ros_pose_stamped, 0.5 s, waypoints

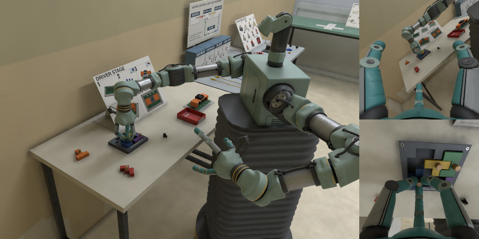R 639 -63 50, 0 0 -100, -92 -38 0, 7, tips 0 -12 146, 10 6 146, -10 6 146. L 350 325 267, 42 -91 -7, -91 -42 -1, 142, tips 0 82 147, 71 -41 147, -71 -41 147. Base. Camera 554 1111 849, -12 -85 -51, -99 11 4
right_pose: {position: {x: 0.6386, y: -0.0628, z: 0.0503}, orientation: {x: 0.831, y: -0.557, z: 0.000, w: 0.000}}
right_gripper: {position: 0.0072}
right_thumb: {thumb_x: 0.0000, thumb_y: -0.0115, thumb_z: 0.1461}
right_index: {index_x: 0.0101, index_y: 0.0058, index_z: 0.1463}
right_middle: {middle_x: -0.0101, middle_y: 0.0059, middle_z: 0.1460}
left_pose: {position: {x: 0.3495, y: 0.3254, z: 0.2671}, orientation: {x: 0.613, y: -0.398, z: 0.576, w: 0.365}}
left_gripper: {position: 0.1421}
left_thumb: {thumb_x: 0.0000, thumb_y: 0.0820, thumb_z: 0.1466}
left_index: {index_x: 0.0711, index_y: -0.0411, index_z: 0.1465}
left_middle: {middle_x: -0.0711, middle_y: -0.0411, middle_z: 0.1465}
base: {forward: 0.0000, left: 0.0000, turn_left: 0.000}

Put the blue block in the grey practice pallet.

right_pose: {position: {x: 0.6381, y: -0.0627, z: 0.0408}, orientation: {x: 0.831, y: -0.557, z: 0.001, w: 0.000}}
right_gripper: {position: 0.0000}
right_thumb: {thumb_x: 0.0000, thumb_y: -0.0060, thumb_z: 0.1433}
right_index: {index_x: 0.0026, index_y: 0.0016, index_z: 0.1421}
right_middle: {middle_x: -0.0031, middle_y: 0.0022, middle_z: 0.1421}
left_pose: {position: {x: 0.3496, y: 0.3252, z: 0.2671}, orientation: {x: 0.613, y: -0.398, z: 0.577, w: 0.365}}
